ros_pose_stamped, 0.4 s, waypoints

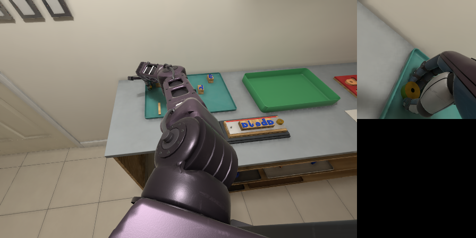R 414 -679 16, 0 0 -100, 29 -96 0, 21, tips 13 22 104, 20 56 106, 5 55 105, -8 34 54, -18 33 48. Base. Head -74 53. Camera 70 -75 593, 16 -58 -80, -96 -27 0
pose: {position: {x: 0.4143, y: -0.6791, z: 0.0163}, orientation: {x: -0.989, y: -0.146, z: 0.000, w: 0.001}}
gripper: {position: 0.0209}
thumb: {thumb_x: 0.0126, thumb_y: 0.0218, thumb_z: 0.1040}
index: {index_x: 0.0201, index_y: 0.0559, index_z: 0.1055}
middle: {middle_x: 0.0048, middle_y: 0.0548, middle_z: 0.1051}
ring: {ring_x: -0.0082, ring_y: 0.0339, ring_z: 0.0538}
little: {little_x: -0.0175, little_y: 0.0327, little_z: 0.0485}
base: {forward: 0.0000, left: 0.0000, turn_left: 0.000}
head: {pan: -1.299, tilt: 0.921}

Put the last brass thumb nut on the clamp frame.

pose: {position: {x: 0.4143, y: -0.6784, z: 0.0350}, orientation: {x: -0.989, y: -0.145, z: 0.001, w: 0.003}}
gripper: {position: 0.0059}
thumb: {thumb_x: 0.0140, thumb_y: 0.0364, thumb_z: 0.1001}
index: {index_x: 0.0189, index_y: 0.0455, index_z: 0.1026}
middle: {middle_x: 0.0046, middle_y: 0.0486, middle_z: 0.1028}
ring: {ring_x: -0.0082, ring_y: 0.0339, ring_z: 0.0511}
little: {little_x: -0.0169, little_y: 0.0326, little_z: 0.0459}
